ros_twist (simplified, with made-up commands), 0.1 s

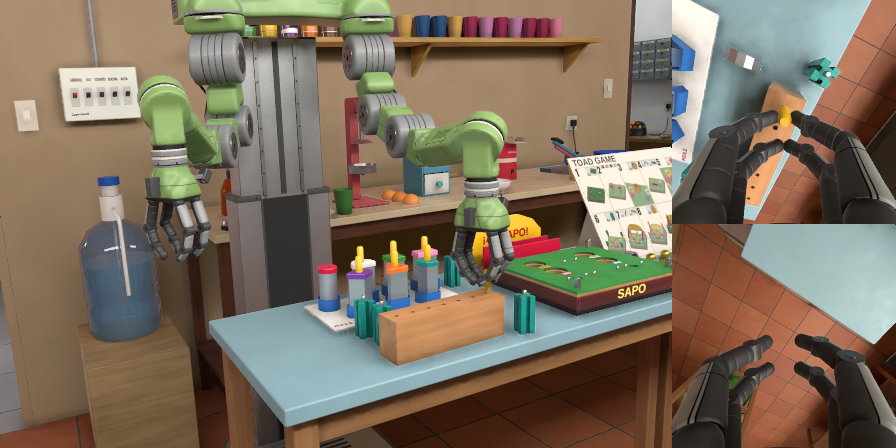R 427 -393 998, 0 0 -100, 84 54 0, 23, tips 18 -19 146, 18 20 147, -18 19 147, -18 -20 147. L 638 103 914, 1 0 -100, 94 35 1, 10, tips 18 13 146, 18 -13 146, -18 -7 144, -18 7 144. Base. Camera 1460 -588 1236, -88 43 -20, 45 89 -5

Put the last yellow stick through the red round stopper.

right_twist: {linear: {x: 0.000, y: 0.000, z: 0.000}, angular: {x: 0.00, y: 0.00, z: 0.00}}
right_gripper: {position: 0.024}
right_thumb: {thumb_x: 0.000, thumb_y: 0.000, thumb_z: 0.000}
right_index: {index_x: 0.000, index_y: 0.000, index_z: 0.000}
right_middle: {middle_x: 0.000, middle_y: 0.000, middle_z: 0.000}
right_ring: {ring_x: 0.000, ring_y: 0.000, ring_z: 0.000}
left_twist: {linear: {x: -0.012, y: -0.013, z: 0.212}, angular: {x: 0.00, y: 0.00, z: 0.00}}
left_gripper: {position: 0.000}
left_thumb: {thumb_x: 0.000, thumb_y: 0.000, thumb_z: 0.000}
left_index: {index_x: 0.000, index_y: 0.000, index_z: 0.000}
left_middle: {middle_x: 0.000, middle_y: 0.000, middle_z: 0.000}
left_ring: {ring_x: 0.000, ring_y: 0.000, ring_z: 0.000}
cmd_vel: {linear: {x: 0.000, y: 0.000}, angular: {z: 0.00}}
